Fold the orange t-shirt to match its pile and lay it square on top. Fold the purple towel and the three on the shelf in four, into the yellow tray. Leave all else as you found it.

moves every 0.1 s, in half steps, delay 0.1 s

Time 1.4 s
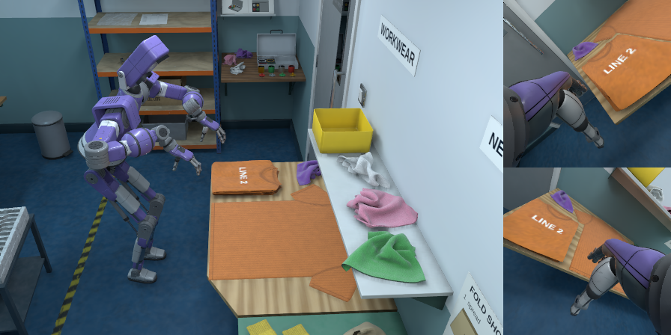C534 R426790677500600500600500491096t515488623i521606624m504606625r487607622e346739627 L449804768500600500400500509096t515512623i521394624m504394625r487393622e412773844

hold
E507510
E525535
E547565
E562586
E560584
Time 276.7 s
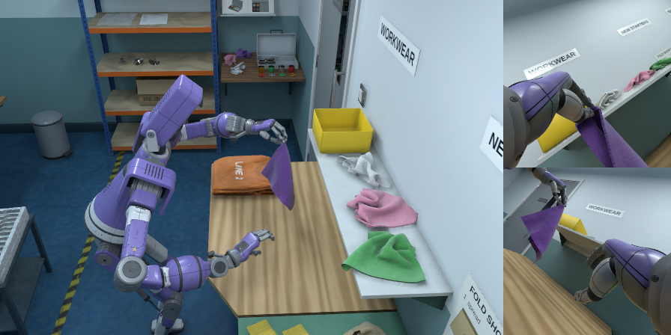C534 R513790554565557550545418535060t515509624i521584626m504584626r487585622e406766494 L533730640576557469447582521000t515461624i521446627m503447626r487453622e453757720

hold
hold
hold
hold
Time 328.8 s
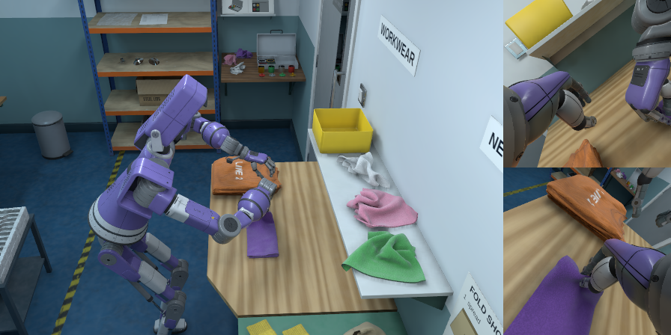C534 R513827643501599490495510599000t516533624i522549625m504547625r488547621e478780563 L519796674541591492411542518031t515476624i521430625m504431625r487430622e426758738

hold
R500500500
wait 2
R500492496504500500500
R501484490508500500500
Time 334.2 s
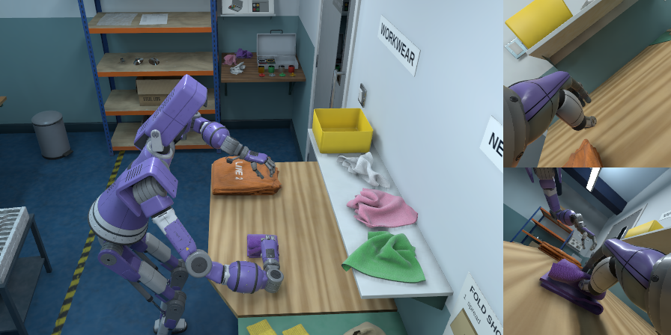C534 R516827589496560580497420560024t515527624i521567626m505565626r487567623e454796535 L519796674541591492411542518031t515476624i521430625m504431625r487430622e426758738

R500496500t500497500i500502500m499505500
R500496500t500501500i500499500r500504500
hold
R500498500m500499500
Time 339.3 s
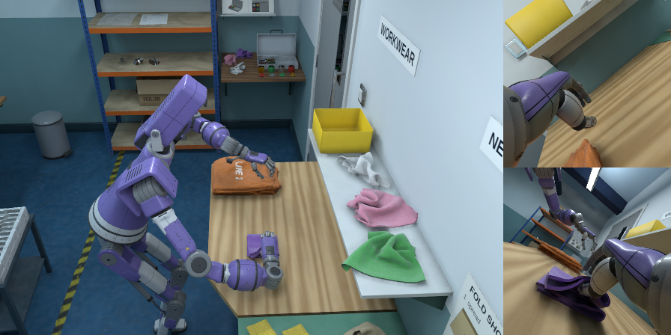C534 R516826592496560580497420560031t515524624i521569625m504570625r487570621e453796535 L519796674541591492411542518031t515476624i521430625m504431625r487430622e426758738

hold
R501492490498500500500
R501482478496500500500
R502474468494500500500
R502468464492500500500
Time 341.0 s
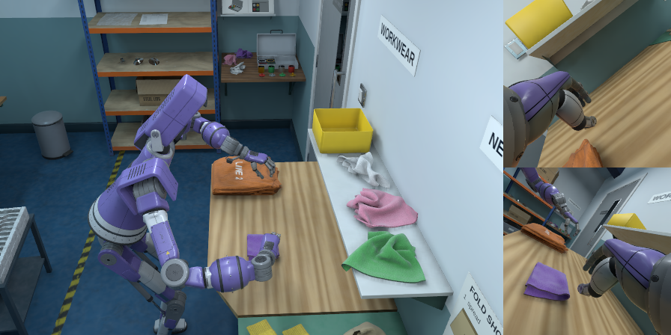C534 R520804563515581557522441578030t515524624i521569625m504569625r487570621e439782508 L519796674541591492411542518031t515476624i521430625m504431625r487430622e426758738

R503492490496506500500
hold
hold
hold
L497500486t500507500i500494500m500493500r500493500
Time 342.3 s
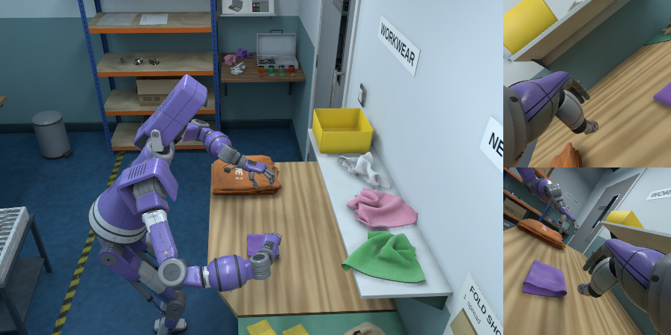C534 R520802561517582555524443578030t515524624i521569625m504569625r487570621e437779506 L516798657538592494409538515050t515486624i521420625m504421625r487420622e436768731

L488520429500496504500
L488520427502496504500
R500500500 L486522425502496506500
L484526421502494506500
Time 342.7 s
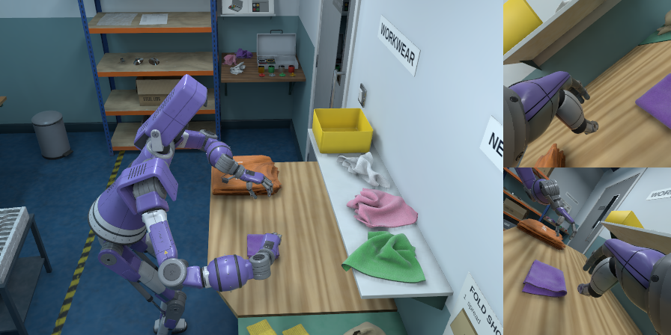C534 R520802561517582555524443578030t515524624i521569625m504569625r487570621e437779506 L513803642535593495407536512050t515486624i521420625m504421625r487420622e446777720

L486528425500494506500e540540428
L486528425500494506500e536534428
L486528425502494504500e532534424
L484530419502492506500e527536413
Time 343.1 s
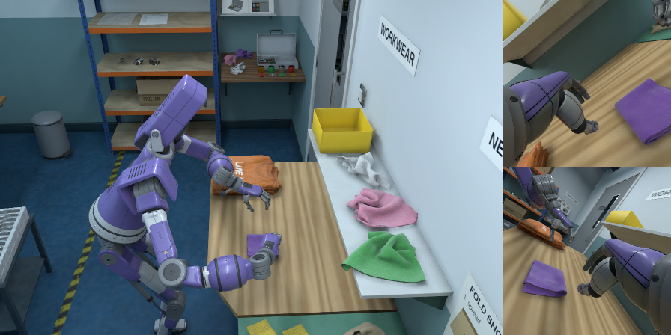C534 R520802561517582555524443578030t515524624i521569625m504569625r487570621e437779506 L510808626531595497405531508050t515486624i521420625m504421625r487420622e454786705

L482534415500490506500e521536407
L482534417500490504500e515530409
L484536423500490504500
L487536433500492504500
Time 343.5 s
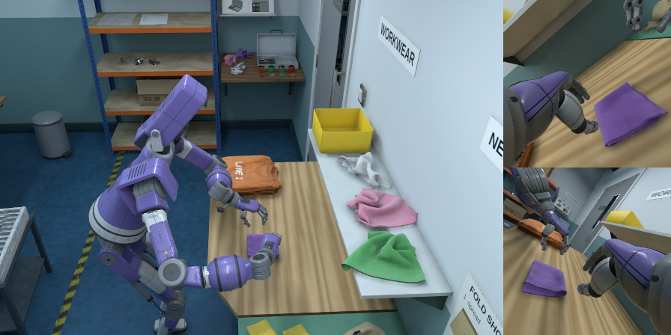C534 R520802561517582555524443578030t515524624i521569625m504569625r487570621e437779506 L507815611528596499404528503050t515486624i521420625m504421625r487420622e459793686

L489538447500492504500
L494540466500492504500
L497540480500494504500
L498540492e492508492
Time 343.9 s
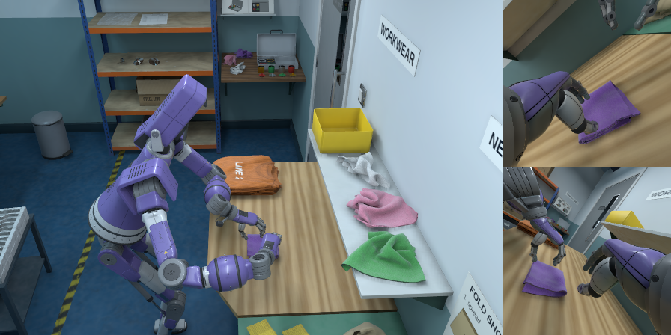C534 R520802561517582555524443578030t515524624i521569625m504569625r487570621e437779506 L504824600525597501403525496050t515486624i521420625m504421625r487420622e458797673

L498540498e492506502
L500540502e492508504
L500536500e490508501
L500522500
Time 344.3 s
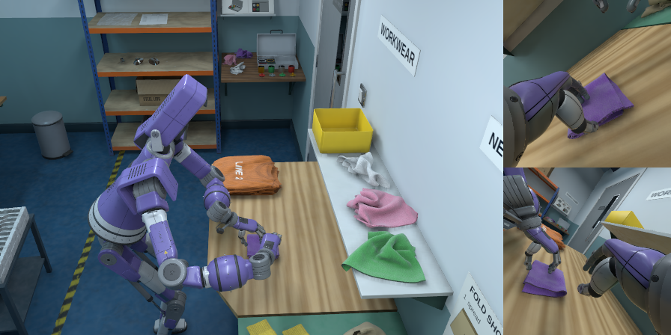C534 R520802561517582555524443578030t515524624i521569625m504569625r487570621e437779506 L504832599524597501403524495050t515486624i521420625m504421625r487420622e456799672

hold
hold
hold
L500504500t500503500i500497500m500497500r500497500
L500506500t500508500i500493500m500493500r500493500
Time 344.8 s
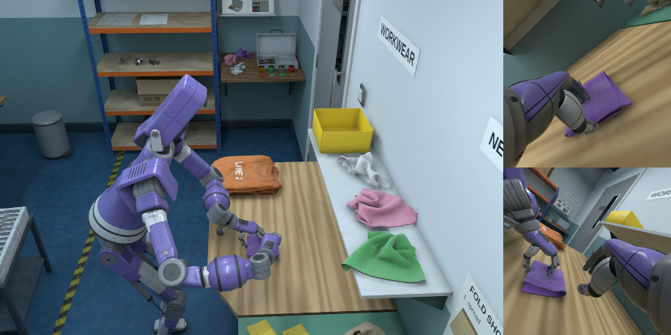C534 R520802561517582555524443578030t515524624i521569625m504569625r487570621e437779506 L504833599524597501403524495050t515486624i521420625m504421625r487420622e455800672

Lt500509500
L500504500t500505500
hold
L500506500t500504500
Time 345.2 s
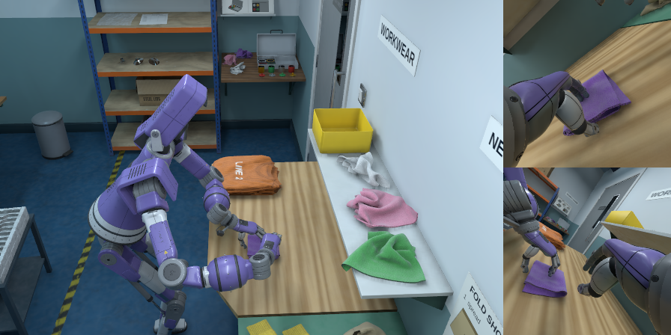C534 R520802561517582555524443578030t515524624i521569625m504569625r487570621e437779506 L504834599524597501403524495062t515491624i521414625m504414625r487414622e455800672

Lt500504501
Lt500504501
hold
L498508502t501505500
Lt501501500i500504500m500503500r500502500
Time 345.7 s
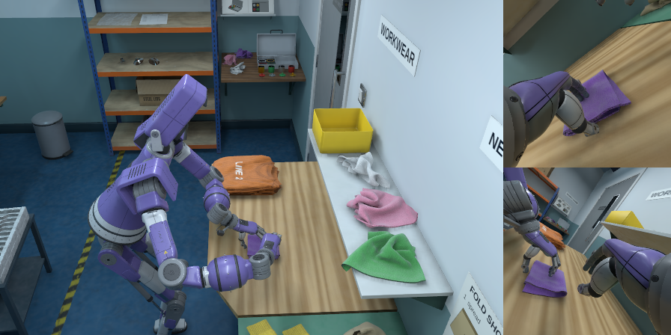C534 R520802561517582555524443578030t515524624i521569625m504569625r487570621e437779506 L505834599524597501403524495062t515491625i521414625m504414625r487414622e455800672

Lt500498499i500506500m500505500r500504500
Lt500497499i500506500r500505500
L500508500t500496500i500506500m500505500r500505500
Lt500495500i500505500m500505500r500505500
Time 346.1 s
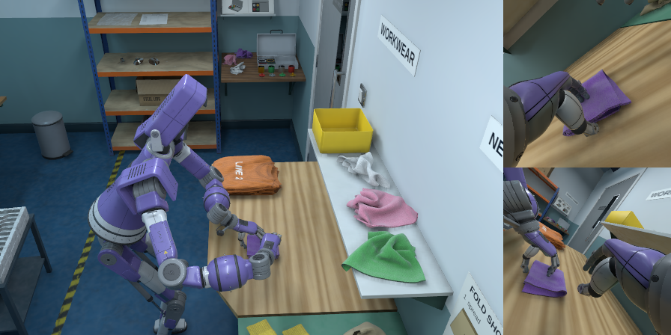C534 R520802561517582555524443578030t515524624i521569625m504569625r487570621e437779506 L504834599524597501403524495057t515490624i521419625m504418625r487417622e455800672

Lt500494500i500505500m500505500r500505500
Li500505500m500505500r500505500
Lt500495500i500504500m500505500r500506500
Lt500495500i500504500m500505500r500506500
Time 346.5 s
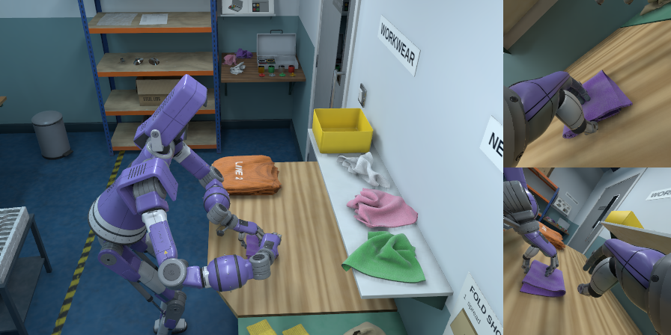C534 R520802561517582555524443578030t515524624i521569625m504569625r487570621e437779506 L504834599524597501403524496046t515486624i521425625m504424625r487424622e455800672

Li500504500m500505500r500506500
Lt500495500i500504500m500505500r500506500
Li500504500m500505500r500506499
Lt500496500i500505500m500505500r500506499
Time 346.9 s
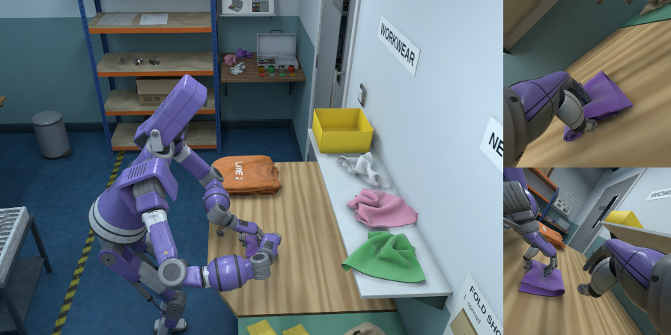C534 R520802561517582555524443578030t515524624i521569625m504569625r487570621e437779506 L504835599524597501403524496037t515481624i521429625m504429625r487431622e455800672

Lt500496500i500505500m500505500r500506500
Lt500496501i500505500m500505500r500505500
Lt500496501i500505500m500505500r500505500
Lt500495500i500506500m500506500r500506500
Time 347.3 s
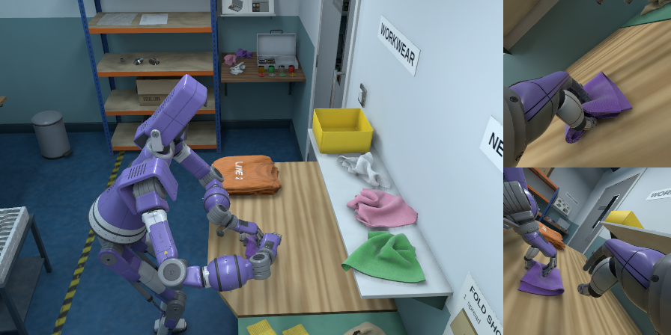C534 R520802561517582555524443578030t515524624i521569625m504569625r487570621e437779506 L505835599525597501403525496030t515478624i521433626m504434626r487437622e455800672

Lt500493500i500506500m500506500r500506500
Lt500493500i500507500m500506500r500506500
Lt500494499i500508499m500507499r500506499
Lt500492499i500509499m500507499r500507499
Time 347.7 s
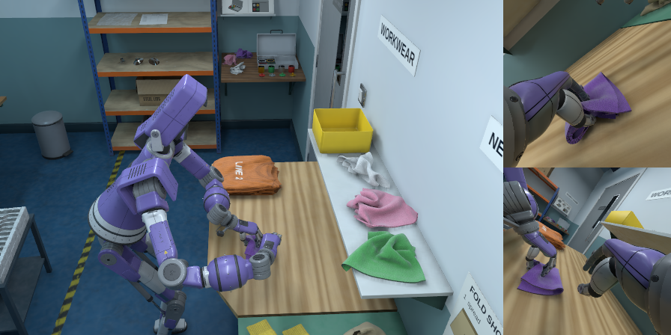C534 R520802561517582555524443578030t515524624i521569625m504569625r487570621e437779506 L505834599525597501403525496019t515473625i521439626m504439626r487444622e455800672

Li500509499m500507499r501506499
Lt501491498i499507498m501504498r501502500
Lt503474491i498516493m501509496r500503500
Lt505459482i498524489m501513494
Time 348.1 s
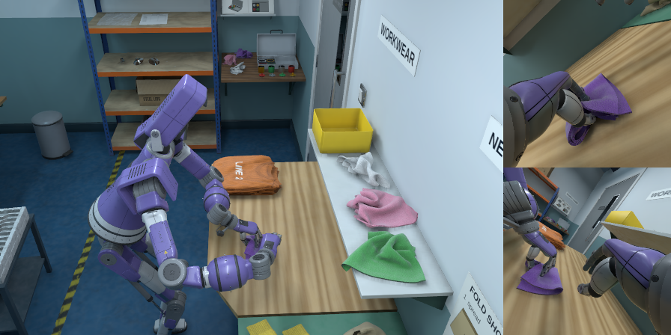C534 R520802561517582555524443578030t515524624i521569625m504569625r487570621e437779506 L505834599525597501403525495013t515471625i521443626m504442626r488448622e455800672

Lt506457478i499526487m501515493
hold
hold
Li499527487r501503499
L498508502m499515493
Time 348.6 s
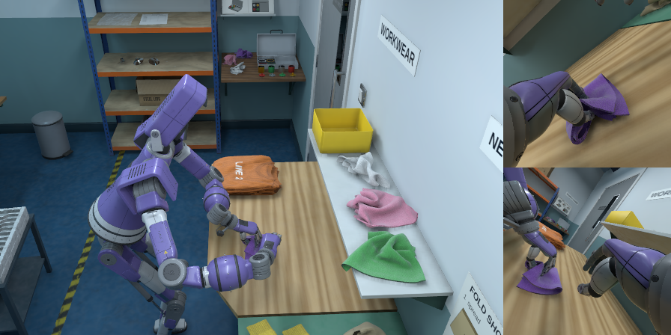C534 R520802561517582555524443578030t515524624i521569625m504569625r487570621e437779506 L505834599525597501403525496007t515465624i520444626m505444626r487449623e455800672

Lt505461479
Lt506460479r500503499
Lt506460479i498528487r500503499
L500510502m504515494
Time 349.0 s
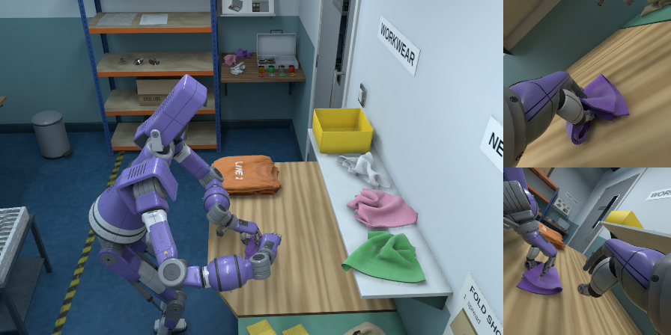C534 R520802561517582555524443578030t515524624i521569625m504569625r487570621e437779506 L504834599525597501403525496006t515465624i520444626m501445625r487450622e455800672

Lt506459478m504515493
L498510500i497528486
hold
L498512500
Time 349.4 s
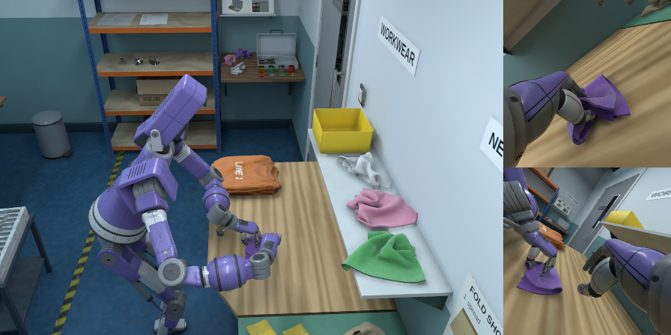C534 R520802561517582555524443578030t515524624i521569625m504569625r487570621e437779506 L505834599525597501403525495006t517466624i522445626m507445626r487451622e455800672

hold
hold
hold
hold
L498514500
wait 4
L498514500
hold
hold
L500506500500500500500
L500498500500500496500
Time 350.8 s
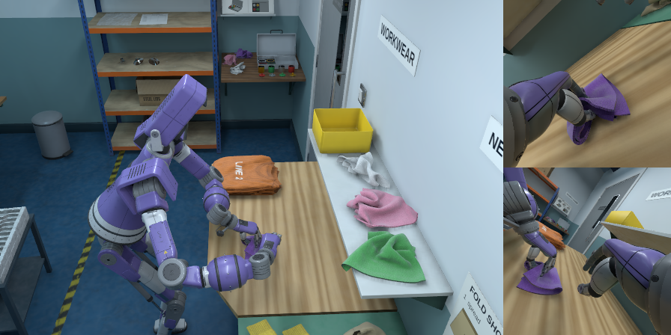C534 R520802561517582555524443578030t515524624i521569625m504569625r487570621e437779506 L505834599525597501403525495006t517466624i522445626m508445626r487451622e455800672

L502488502500500492500
L504478502501500490500
L506470502501500488500
L504466502501500486500e512490501
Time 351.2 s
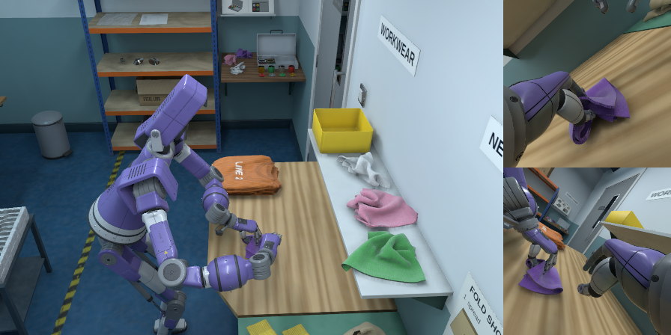C534 R520802561517582555524443578030t515524624i521569625m504569625r487570621e437779506 L505831599531595501405531495006t517466624i522445627m508445626r487452622e455800673

L504466502501498486500
L504468502501500488500
L504474500501500490500
L504480502502500492500
